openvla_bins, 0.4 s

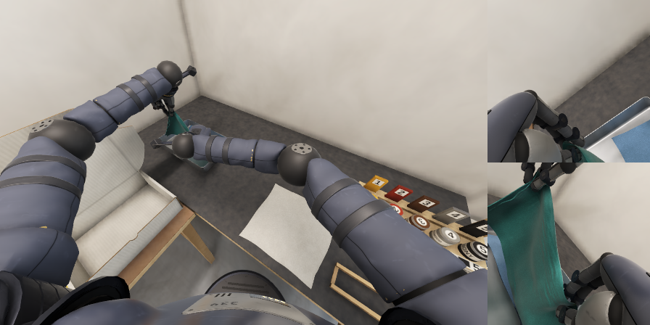R -180 -80 683, 0 34 94, 1 -94 34, 0, tips 17 43 123, 24 56 126, 6 52 124, -10 43 56, -22 42 51. L -314 -211 689, -7 60 79, 81 50 -31, 0, tips 14 -38 124, 25 -48 125, 6 -50 125, -10 -43 56, -22 -42 51. Base. Head 5 50. Camera 1436, 0 -64 -77

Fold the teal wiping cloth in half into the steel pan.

139 120 144 128 127 127 0 128 128 128 128 128 128 128 128 128 128 128 128 128 128 128 134 125 141 130 128 132 0 128 128 128 128 128 128 128 128 128 128 128 128 128 128 128 128 128 128 128 128
